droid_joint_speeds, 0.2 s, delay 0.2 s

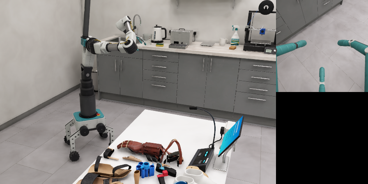R joints 106 59 -57 130 -103 103 4, 512 -198 384, 71 0 -71, -35 -87 -35, 92, tips 0 -52 200, 45 26 200, -45 26 199. Torso joints 259. Base. Camera -575 -2727 930, 36 87 -35, 92 -38 0

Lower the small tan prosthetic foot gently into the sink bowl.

[-0.02, 0.06, 0.02, 0.01, 0.02, -0.04, -0.03, 0.47, 0.000, 0.000, 0.000, 0.000, 0.000, 0.000, 0.000, 0.000, 0.000, 0.000, 0.005, -0.019, -0.01]
